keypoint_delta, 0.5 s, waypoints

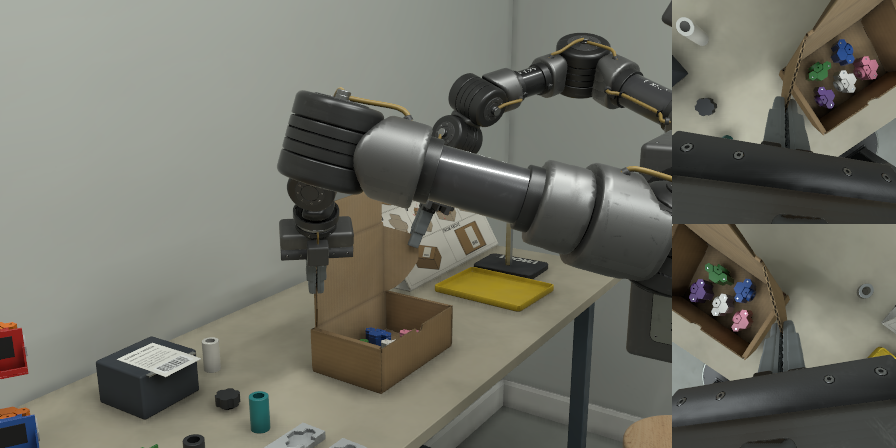R 136 425 1417, -39 92 -5, -15 0 99, 2. L -45 426 1185, -4 92 39, 100 1 9, 2. Base. Camera 607, -1 27 96, 100 3 0

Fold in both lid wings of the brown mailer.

R486500429499499567523500554 L565500532437500482456500462 B500500500
